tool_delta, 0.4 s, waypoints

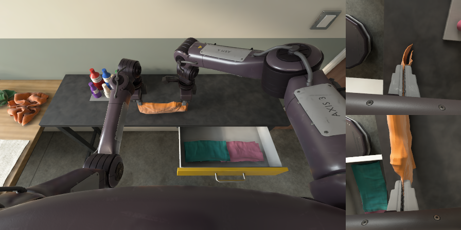R 56 594 449, 0 100 1, 0 -1 100, 2. L -160 594 450, 0 100 0, 0 0 100, 2. Base. Head 0 57. Camera 1569, 0 84 53, 100 0 0

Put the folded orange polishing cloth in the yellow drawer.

R481467482500500500498 L481467482500500500498 B500500500 E500500
